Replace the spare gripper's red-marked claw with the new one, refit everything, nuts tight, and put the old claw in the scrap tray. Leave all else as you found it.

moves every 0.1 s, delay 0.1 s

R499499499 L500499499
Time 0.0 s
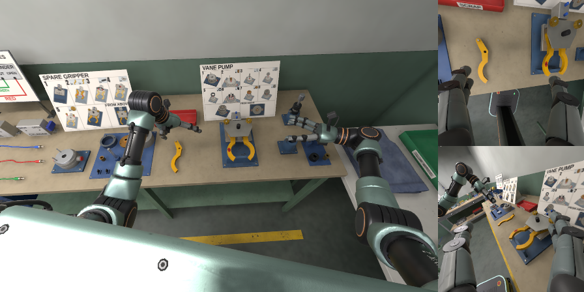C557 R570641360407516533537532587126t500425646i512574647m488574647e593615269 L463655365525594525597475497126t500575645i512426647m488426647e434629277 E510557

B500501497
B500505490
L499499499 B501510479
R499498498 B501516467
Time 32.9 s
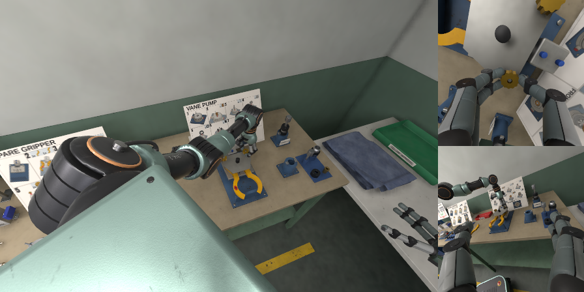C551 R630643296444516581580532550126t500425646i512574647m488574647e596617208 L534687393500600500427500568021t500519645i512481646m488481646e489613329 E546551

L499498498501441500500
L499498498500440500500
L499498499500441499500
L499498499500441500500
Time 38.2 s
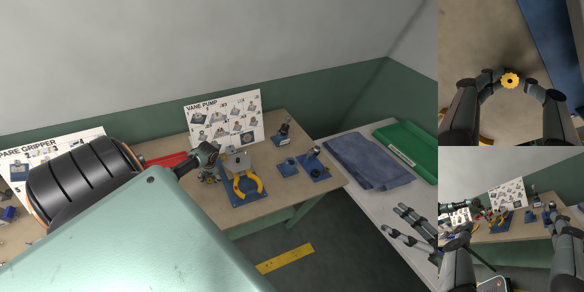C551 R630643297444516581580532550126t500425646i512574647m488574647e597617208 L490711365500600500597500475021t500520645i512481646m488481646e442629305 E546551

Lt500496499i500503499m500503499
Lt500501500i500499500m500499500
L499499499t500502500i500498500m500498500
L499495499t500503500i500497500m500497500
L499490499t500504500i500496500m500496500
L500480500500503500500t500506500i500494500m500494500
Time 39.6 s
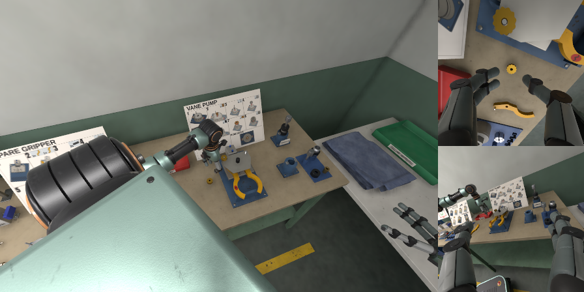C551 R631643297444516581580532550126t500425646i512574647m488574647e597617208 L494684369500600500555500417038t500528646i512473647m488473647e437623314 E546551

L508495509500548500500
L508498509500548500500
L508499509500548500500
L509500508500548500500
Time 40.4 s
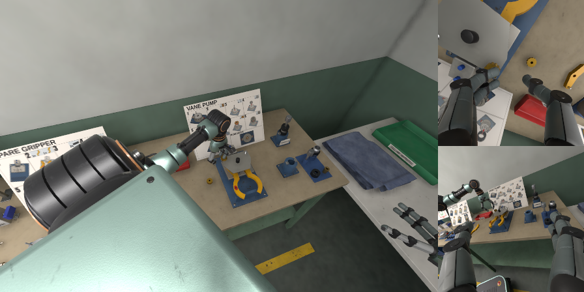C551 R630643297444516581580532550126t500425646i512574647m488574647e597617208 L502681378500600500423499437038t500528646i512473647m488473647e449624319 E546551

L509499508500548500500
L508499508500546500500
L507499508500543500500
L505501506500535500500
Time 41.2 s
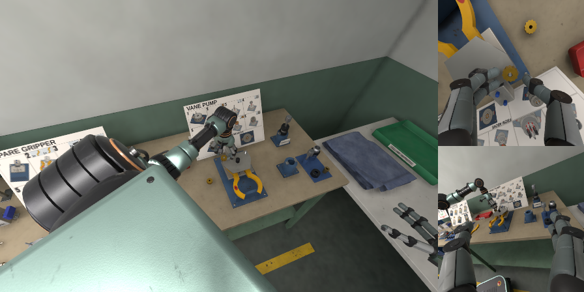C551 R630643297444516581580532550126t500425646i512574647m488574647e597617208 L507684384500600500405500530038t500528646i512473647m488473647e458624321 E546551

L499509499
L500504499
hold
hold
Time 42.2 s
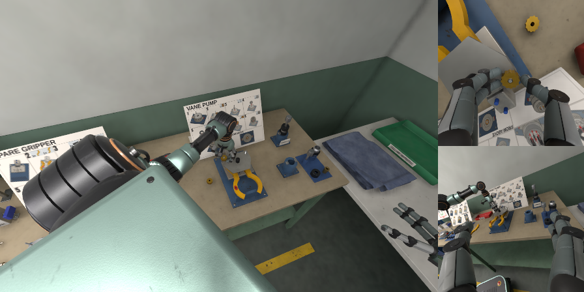C551 R630643297444516581580532550126t500425646i512574647m488574647e597617208 L507688384500600500405500531028t500523645i512478646m488478646e459625320 E546551

Lt500502501i500503501m500503501
Lt500493498i500504499m500504499
Lt500479490i500515494m500515494
Lt500467482i500524489m500524489
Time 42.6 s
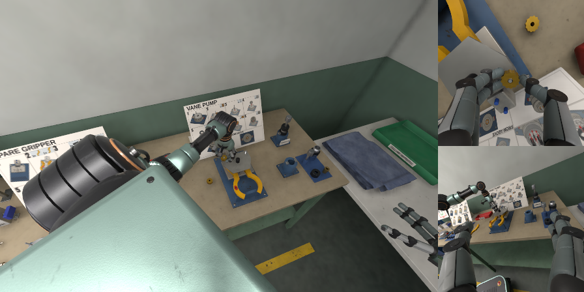C551 R630643297444516581580532550126t500425646i512574647m488574647e597617208 L507688384500600500405500531024t500522645i512480647m488480647e459625320 E546551

Lt500468482i500524489m500524489
L500498499500497499500t500467482i500525489m500525489
L500498499500478500500
L500498498500456500500
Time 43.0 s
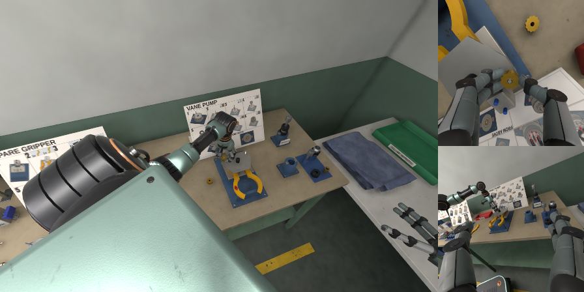C551 R630643297444516581580532550126t500425646i512574647m488574647e597617208 L507688384500600500404500529019t500518644i512482645m488481645e458625320 E546551

L500498498500444500500
L500498499500441500500
L500498499500442500500
L500498499500442500500
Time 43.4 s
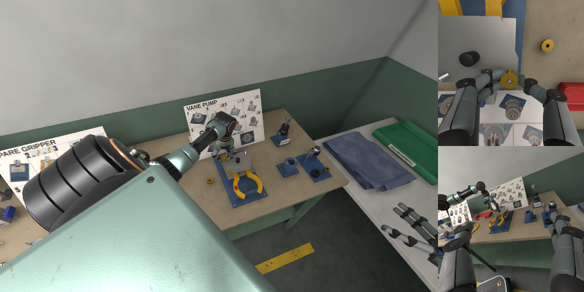C551 R630643297444516581580532550126t500425646i512574647m488574647e597617208 L507688383500600500413500451019t500518644i512482645m488481645e458625320 E546551

L500498499500443500500
L500498499500441500500
L500498500500442500500
L500498500500441500500
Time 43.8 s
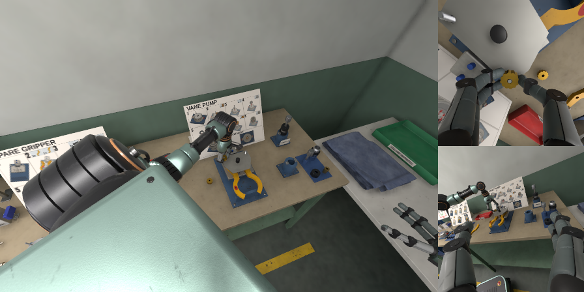C551 R630643297444516581580532550126t500425646i512574647m488574647e597617208 L507688383500600500477500403019t500518644i512482645m488481645e458625320 E546551

L500498500500442500500
L500498500500441500500
L500498500500442500500
L499498500500442500500
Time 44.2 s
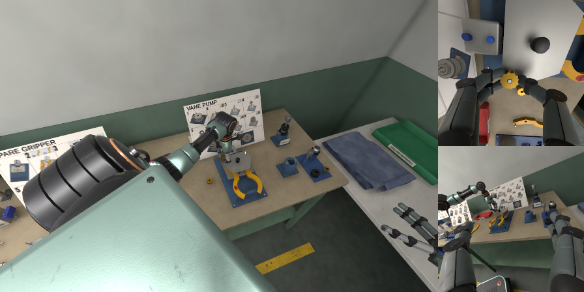C551 R630643297444516581580532550126t500425646i512574647m488574647e597617208 L507688383500600500547500412019t500518644i512482645m488481645e459625320 E546551

L499498500500442500500
L499498500500441500500
L499498500500441500500
L498498500500442500500
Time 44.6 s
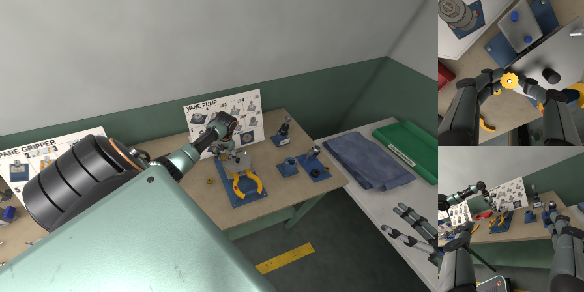C551 R630643297444516581580532550126t500425646i512574647m488574647e596617208 L508688383500600500597500475019t500518644i512482645m488481645e459625320 E546551

L498498500500442500500
L498498499500446500500
L498498499500465500500
hold
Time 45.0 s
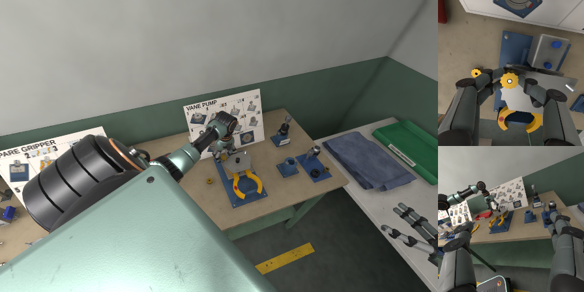C551 R630643296444516581580532550126t500425646i512574647m488574647e596617208 L507688384500600500581500559019t500518644i512482645m488481645e459625320 E546551

hold
L499499498500500500500
Lt500475488i500519492m500520492
Lt500491497i500507498m500507498
Lt500501500i500499500m500499500
Lt500502500i500498500m500498500
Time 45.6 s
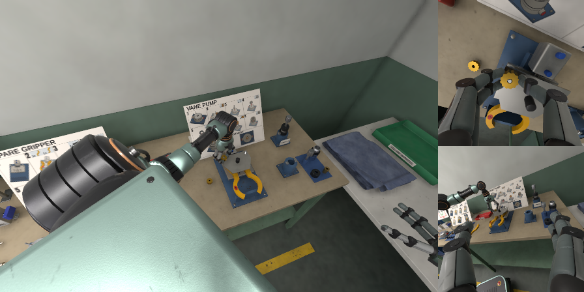C551 R630643296444516581580532550126t500425646i512574647m488574647e597617208 L508688384500600500577500563021t500519644i512481646m488481646e459625320 E546551

L499499499500504500500t500503500i500497500m500497500
L499499499500524500500t500503500i500496500m500496500
L499499499500545500500
L500499498500557499500
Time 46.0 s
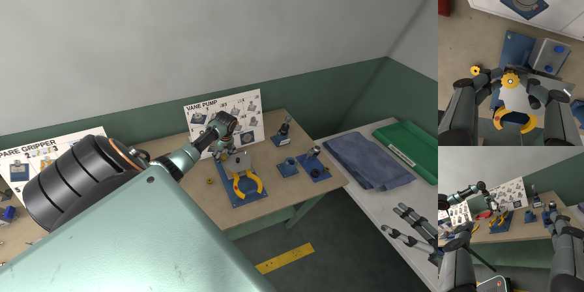C551 R630643297444516581580532550126t500425646i512574647m488574647e597617208 L507688384500600500589501545028t500523644i512478646m488478646e459625321 E546551

L500499498500559499500t500502500i500498500m500498500
L499499499500558500500i500498500
L499498499501558500500t500503501i500498501m500498501
L499498498500560500500i500498501
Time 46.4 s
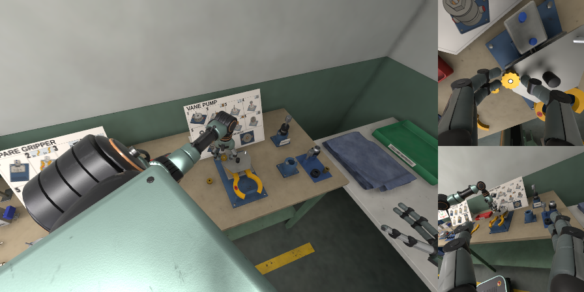C551 R630643297444516581580532550126t500425646i512574647m488574647e597617208 L508688384500600500589500455033t500526645i512475646m488475646e459625320 E546551

L499499498500561500500
L499499499500559500500m500499500
L499499499500560500500
L499499499500559500500
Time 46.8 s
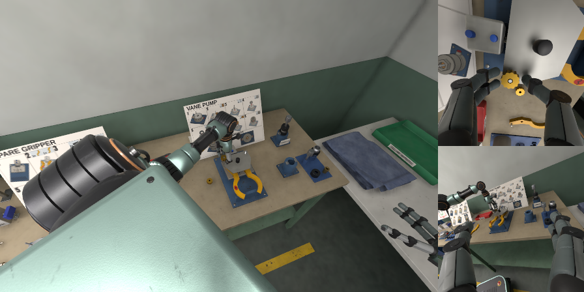C551 R630643297444516581580532550126t500425646i512574647m488574647e597617208 L507688383500600500524500403036t500527645i512474647m488474647e459625320 E546551

L498499499500559500500
L498499499500559500500
L499499499500560500500
L499499499500559500500
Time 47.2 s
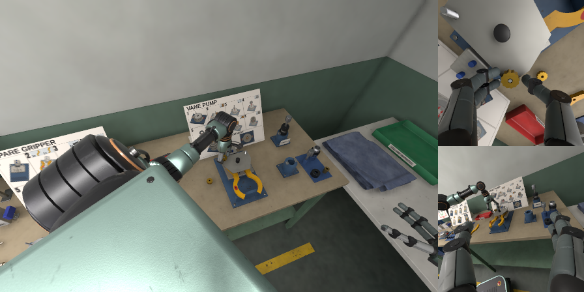C551 R630643297444516581580532550126t500425646i512574647m488574647e597617208 L507688383500600500452500412036t500527645i512474647m488473646e458625320 E546551

L499499500500559500500
L499499500500559500500
L499499500500559500500
L499499500500559500500
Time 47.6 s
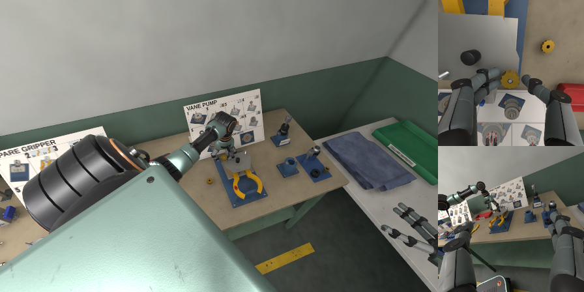C551 R630643297444516581580532550126t500425646i512574647m488574647e597617208 L507688384500600500402500478036t500527645i512474647m488473646e458625320 E546551

L499499500500559500500
L500499499500560500500
L500499499500559500500
L500499499500559500500
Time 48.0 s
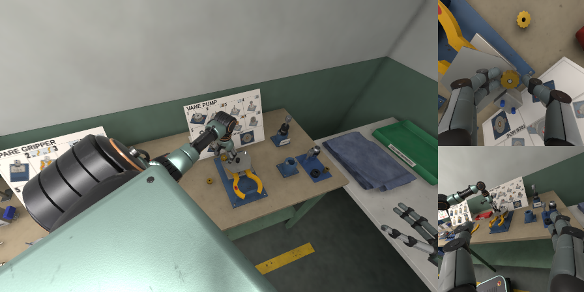C551 R630643297444516581580532550126t500425646i512574647m488574647e597617208 L507688384500600500426500567036t500527645i512474647m488473646e458625320 E546551

L500498500500559500500
L500499499500561500500
L500499499500559500500
L500499499500559500500
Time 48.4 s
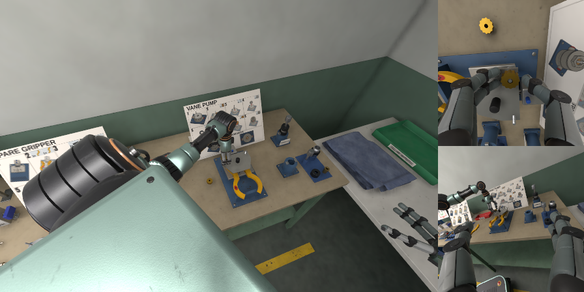C551 R630643297444516581580532550126t500425646i512574647m488574647e597617208 L507688384500600500490500600036t500527645i512474647m488473646e459625321 E546551

L500498499500542500500
L500499499500520500500
hold
hold
